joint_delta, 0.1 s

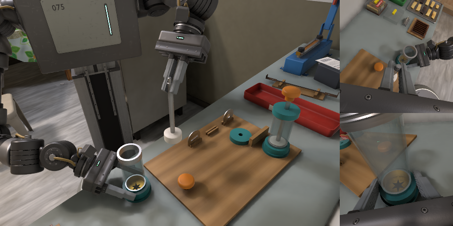R joints 30 19 -41 98 -38 -23 -139, 561 26 28, 46 80 -39, 87 -50 0, 67. L joints 125 43 -117 124 -39 -3 -56, 537 146 276, 44 -51 -74, -76 -65 0, 11. Torso joints 711. Camera 988 -2 544, -78 25 -58, 34 94 -5

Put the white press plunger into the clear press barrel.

R501500500499499499501493 L528398537461464496626490
